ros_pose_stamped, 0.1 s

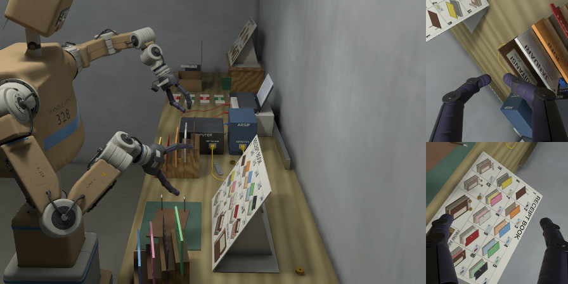R 445 -46 230, 71 50 -50, 25 48 84, 126, tips 0 -74 146, 0 74 147. L 436 380 291, 56 -18 -81, -62 56 -55, 17, tips 0 17 146, 0 -16 146. Base. Camera 510 -1379 859, 2 93 -37, 100 -1 2
right_pose: {position: {x: 0.4448, y: -0.0460, z: 0.2300}, orientation: {x: 0.300, y: 0.813, z: 0.410, w: 0.284}}
right_gripper: {position: 0.1261}
right_thumb: {thumb_x: 0.0000, thumb_y: -0.0744, thumb_z: 0.1461}
right_index: {index_x: 0.0000, index_y: 0.0738, index_z: 0.1467}
left_pose: {position: {x: 0.4360, y: 0.3803, z: 0.2915}, orientation: {x: -0.420, y: 0.854, z: -0.215, w: 0.220}}
left_gripper: {position: 0.0166}
left_thumb: {thumb_x: 0.0000, thumb_y: 0.0172, thumb_z: 0.1461}
left_index: {index_x: 0.0000, index_y: -0.0161, index_z: 0.1464}
base: {forward: 0.0000, left: 0.0000, turn_left: 0.000}

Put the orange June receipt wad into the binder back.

right_pose: {position: {x: 0.4446, y: -0.0460, z: 0.2301}, orientation: {x: 0.300, y: 0.813, z: 0.410, w: 0.284}}
right_index: {index_x: 0.0000, index_y: 0.0736, index_z: 0.1468}
left_pose: {position: {x: 0.4263, y: 0.4019, z: 0.2670}, orientation: {x: -0.492, y: 0.822, z: -0.213, w: 0.191}}
left_gripper: {position: 0.0170}
left_index: {index_x: 0.0000, index_y: -0.0166, index_z: 0.1463}
base: {forward: 0.0001, left: -0.0001, turn_left: 0.000}
